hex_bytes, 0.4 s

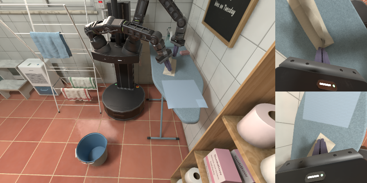R 241 540 793, 49 87 -4, -79 42 -45, 2. L 323 540 1012, 0 100 0, -54 0 84, 2. Camera 1467, 0 70 71, 100 1 0

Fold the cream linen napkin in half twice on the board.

80481D8598287F4765F957EA7D485380080589AF95
